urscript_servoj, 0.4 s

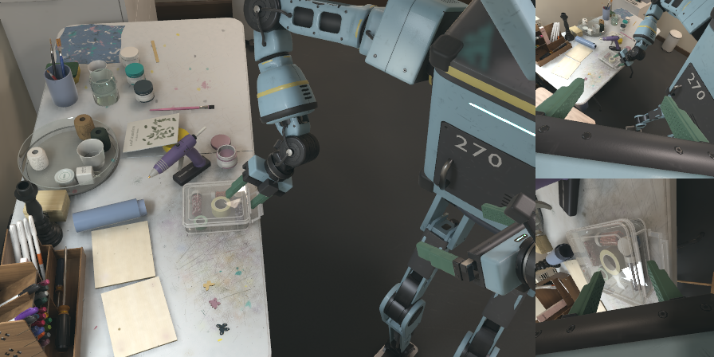R joints 41 85 -90 126 -3 -68 40, 261 -498 52, 45 -45 -77, -55 54 -64, 62. L joints 85 27 -36 105 -65 86 -27, 389 36 524, -24 -82 -52, -96 29 0, 110. Torso joints 488. Camera 934 163 1201, -50 -43 -75, -65 76 0
servoj([0.7161, 1.4843, -1.5684, 2.1946, -0.0583, -1.1841, 0.6943]) # right
rq_move(111) # right
servoj([1.4885, 0.4773, -0.6313, 1.8324, -1.1309, 1.5076, -0.4735]) # left
rq_move(0) # left
set_torso([0.488])

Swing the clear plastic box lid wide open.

servoj([0.7355, 1.5624, -1.5342, 2.2828, -0.0276, -1.2101, 0.6567]) # right
